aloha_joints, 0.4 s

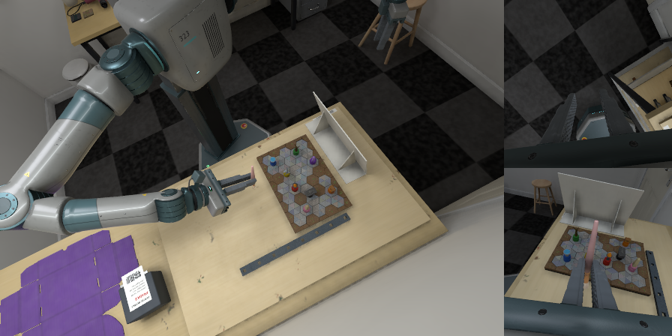R joints 92 81 -110 127 -57 29 126, 483 -237 1013, 27 79 -56, 95 -32 0, 12. L joints 110 76 -118 102 93 -80 65, 519 537 977, 1 -1 -100, 64 -77 1, 42. Torso joints 742. Base. Camera 720 -365 1700, -34 22 -91, 77 63 -14
[1.923, 1.326, -2.056, 1.784, 1.625, -1.404, 1.128, 0.33, 1.600, 1.412, -1.918, 2.220, -1.001, 0.498, 2.204, 0.09, 0.742, 0.000, 0.000, 0.000]

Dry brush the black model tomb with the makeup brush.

[1.934, 1.327, -2.071, 1.786, 1.626, -1.399, 1.128, 0.33, 1.703, 1.089, -2.065, 2.088, -1.226, 0.220, 2.598, 0.00, 0.743, 0.000, 0.000, 0.000]
